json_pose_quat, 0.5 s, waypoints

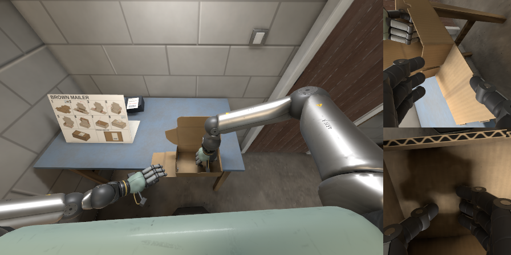R 414 -95 21, 5 2 -100, 4 100 2, 27, tips 0 -21 144, 23 20 146, 0 24 147, -23 21 147. L 331 147 69, 43 -71 -56, -29 48 -83, 60, tips 0 41 145, 23 -38 147, 0 -38 147, -23 -38 147. Base. Head -3 52. Camera 124 -1 707, 62 -3 -79, -5 -100 0
{"right": {"position": [0.414, -0.095, 0.021], "rotation": [0.023, 0.022, 0.999, 0.010], "gripper": 0.027, "thumb": [0.000, -0.021, 0.144], "index": [0.023, 0.020, 0.146], "middle": [0.000, 0.024, 0.147], "ring": [-0.023, 0.021, 0.147]}, "left": {"position": [0.331, 0.147, 0.069], "rotation": [0.129, -0.238, 0.849, -0.453], "gripper": 0.060, "thumb": [0.000, 0.041, 0.145], "index": [0.023, -0.038, 0.147], "middle": [0.000, -0.038, 0.147], "ring": [-0.023, -0.038, 0.147]}, "base": [0.000, 0.000, 0.000], "head": [-0.054, 0.906]}

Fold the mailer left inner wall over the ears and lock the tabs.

{"right": {"position": [0.413, -0.098, 0.005], "rotation": [0.027, 0.025, 0.999, 0.009], "gripper": 0.053, "thumb": [0.000, -0.042, 0.148], "index": [0.023, 0.044, 0.150], "middle": [0.000, 0.030, 0.149], "ring": [-0.023, 0.022, 0.147]}, "left": {"position": [0.337, 0.155, 0.046], "rotation": [0.129, -0.238, 0.850, -0.452], "gripper": 0.061, "thumb": [0.000, 0.040, 0.145]}, "head": [-0.057, 0.904]}
